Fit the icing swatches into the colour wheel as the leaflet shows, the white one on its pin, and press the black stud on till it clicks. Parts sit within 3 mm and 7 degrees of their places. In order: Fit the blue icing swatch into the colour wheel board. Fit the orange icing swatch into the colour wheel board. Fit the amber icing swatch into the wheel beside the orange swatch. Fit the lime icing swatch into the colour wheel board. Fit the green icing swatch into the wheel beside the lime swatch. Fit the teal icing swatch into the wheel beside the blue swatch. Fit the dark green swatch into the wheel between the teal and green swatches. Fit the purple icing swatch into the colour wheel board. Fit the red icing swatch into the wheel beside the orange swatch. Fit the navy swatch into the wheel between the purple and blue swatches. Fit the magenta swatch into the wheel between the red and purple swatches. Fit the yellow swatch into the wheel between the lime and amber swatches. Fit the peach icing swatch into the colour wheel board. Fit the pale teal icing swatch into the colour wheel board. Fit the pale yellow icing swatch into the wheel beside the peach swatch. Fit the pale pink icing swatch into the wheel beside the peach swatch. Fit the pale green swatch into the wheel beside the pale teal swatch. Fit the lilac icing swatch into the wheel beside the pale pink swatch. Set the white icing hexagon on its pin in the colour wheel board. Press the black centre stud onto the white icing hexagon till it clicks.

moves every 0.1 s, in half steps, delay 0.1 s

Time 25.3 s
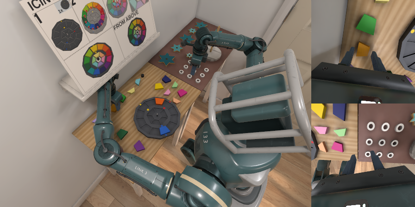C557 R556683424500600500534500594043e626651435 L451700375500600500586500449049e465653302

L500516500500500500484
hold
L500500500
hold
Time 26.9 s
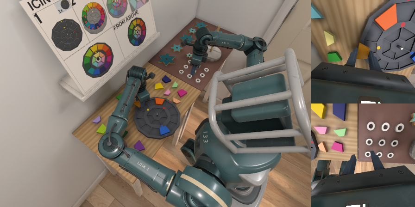C557 R556683424500600500534500594043e626651435 L487696380499600500552500415032e467653307

L563496518502526499500
L535498511
L512500503499504498500
hold
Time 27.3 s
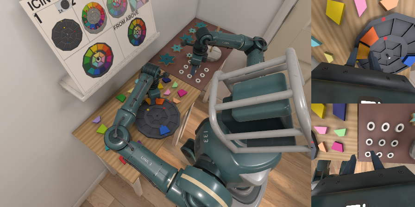C557 R556683424500600500534500594043e626651435 L498696383500600500538501408032e472652314

hold
L500508500
L498518501
L498522501
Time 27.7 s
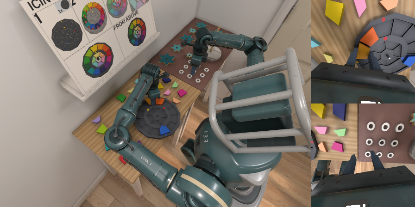C557 R556683424500600500534500594043e626651435 L498697383500600500538500408032e472652314

L500520500
hold
L500502500
hold
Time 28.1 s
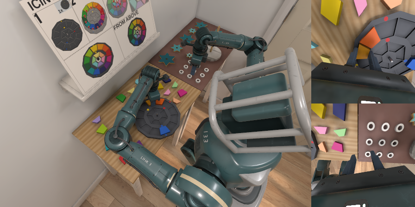C557 R556683424500600500534500594043e626651435 L498700383500600500538500408032e472654314

hold
L500500500500500500511
hold
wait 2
L500494500
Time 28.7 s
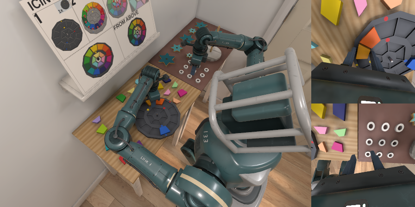C557 R556683424500600500534500594043e626651435 L498700383500600500538500408043e472654314

L500484500
L488478492500496500507
L465482476500488500500
L439490457500478500500
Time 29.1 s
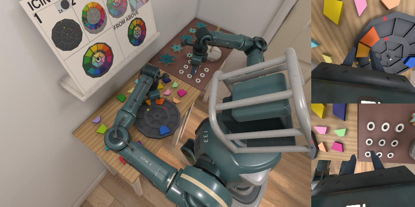C557 R556683424500600500534500594043e626651435 L497697383500600500539500408045e471653313

L421496445500472500500
L406502437500468500500e462502423
Re498504501 L397508430500464500500e465500411
L391512426500460500500
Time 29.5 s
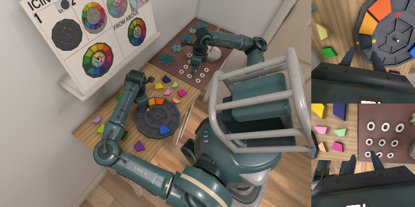C557 R556683424500600500534500594043e626650435 L481696371500600500557500418050e463653299

L387510428500460500500
L393506431500464500500
L401506434498466501500
L413504442498470501500
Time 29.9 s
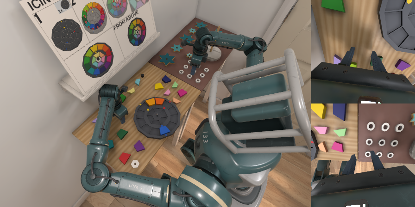C557 R556683424500600500534500594043e626651435 L457698356500600501578500437050e458654281

L430502455500476500500
L454500470500484500500e497496477
L479500487e502492490
hold
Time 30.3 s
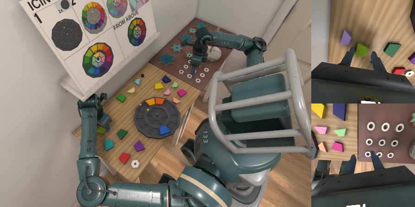C557 R556683424500600500534500594043e626651435 L442699345500600500588500453050e457655273

L500500500
hold
L500508500
L500520500500502500500
L500524500500502500496
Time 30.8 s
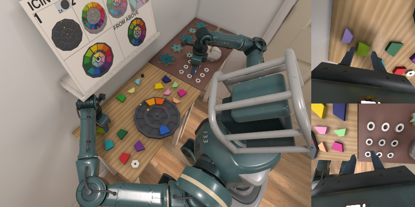C557 R556683424500600500534500594043e626651435 L441699345500600500588500453050e457654273

L500518500500502500500
L500510500500502500484
hold
hold
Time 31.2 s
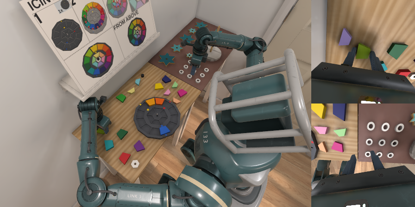C557 R556683424500600500534500594043e626651435 L441703345500600500588500452037e457656272

hold
L500488500
L505478502500498500500
L525478513500494500496
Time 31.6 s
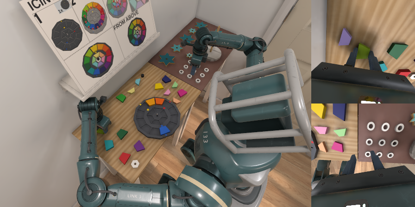C557 R556683424500600500534500594043e626651435 L441702345500600500588500452032e457656272

L548486525500488500500
L570490535500482500500
L587492543500480500500
L597492547499478498500e505494546
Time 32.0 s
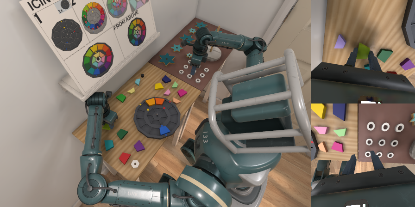C557 R556683424500600500534500594043e626651435 L451699350499600500591501460032e457655276

L602492549499476498500e509490551
L600490548500476500500
L594490544500478500500
L577492536501482497500
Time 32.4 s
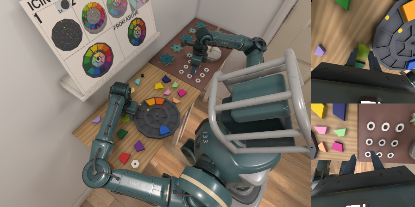C557 R556683424500600500534500594043e626651435 L472697360499600500597501476032e459653287

L559494529501486497500
L533496516
L511498506500496500500
L500500500
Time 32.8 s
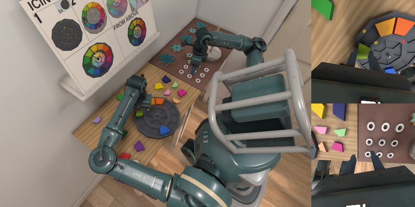C557 R556683425500600500534500594043e626651435 L485695366500600500599500486032e462653296

L497500499500500500500
L498502501
L498510501
L498518501
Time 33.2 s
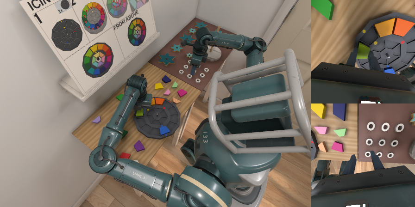C557 R556683424500600500534500594043e626651435 L485696366500600500599500487032e462653296

L500522500
L500520500
hold
L500504500
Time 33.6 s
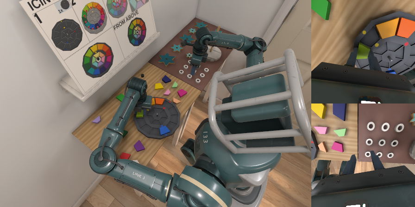C557 R556683424500600500534500594043e626651435 L485700366500600500599500487032e462655296

hold
hold
L500500500500500500511
hold
hold
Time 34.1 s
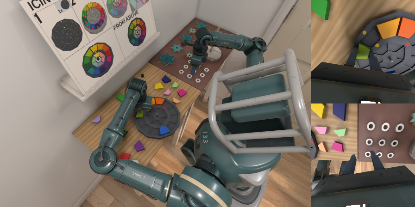C557 R556683424500600500534500594043e626651435 L485700366500600500599500487038e462655296

hold
L500494500
L500484500
L491480510500486500507
